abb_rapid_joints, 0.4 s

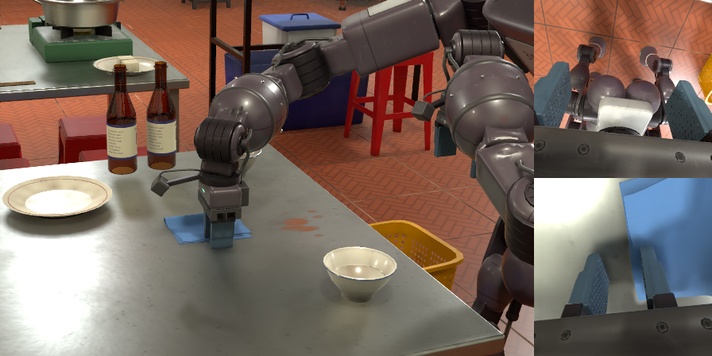R joints 103 45 -59 73 -114 85 -127, 841 -122 634, 0 -2 -100, -9 -100 2, 34. L joints 98 46 -51 144 78 -115 111, 490 64 801, 0 0 -100, 0 -100 0, 94. Torso joints 27. Camera 1310 1191 1273, -36 -86 -36, -93 38 3
T_ROB_R: MoveAbsJ [103.1,45.4,-59.4,72.9,-113.7,85.3,-126.5], vmax, fine, tool0;
T_ROB_R: g_MoveTo 34.0;
T_ROB_L: MoveAbsJ [98.3,46.1,-50.8,143.8,78.4,-115.2,111.2], vmax, fine, tool0;
T_ROB_L: g_MoveTo 94.0;
Set_torso [26.8];

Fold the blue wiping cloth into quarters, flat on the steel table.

T_ROB_R: MoveAbsJ [103.7,46.3,-57.7,74.5,-113.5,87.4,-116.8], vmax, fine, tool0;
T_ROB_R: g_MoveTo 42.9;
